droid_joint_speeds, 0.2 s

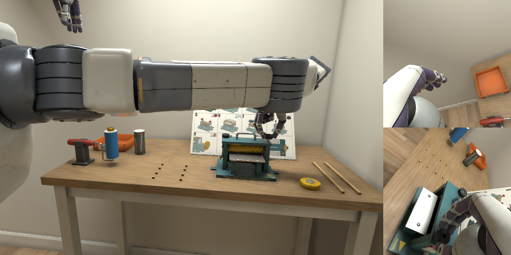R joints 75 90 -69 47 123 -101 -104, 350 -704 144, 6 -3 -100, 43 90 0, 17, tips 14 29 124, 24 62 125, 6 61 125, -10 43 56, -22 42 51. L joints 125 -3 -70 65 -101 107 -114, 511 -97 476, 0 0 -100, -100 0 0, 96, tips 15 12 123, 21 -106 124, 4 -106 125, -13 -107 122, -28 -104 102. Torso joints 614. Base. Camera -299 -344 335, 96 -16 -24, -16 -99 1

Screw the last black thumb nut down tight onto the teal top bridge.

[-0.02, 0.01, -0.02, -0.03, 0.08, 0.01, -0.05, 0.98, 0.000, 0.000, 0.000, 0.000, 0.000, 0.000, 0.000, 0.000, 0.000, 0.000, 0.000, 0.000, 0.000, 0.000, 0.000, 0.00, 0.00, 0.00, 0.00, 0.00, 0.00, 0.00, 0.00, 0.000, 0.000, 0.000, 0.000, 0.000, 0.000, 0.000, 0.000, 0.000, 0.000, 0.000, 0.000, 0.000, 0.000, 0.000, 0.000, 0.000, 0.000, 0.00]
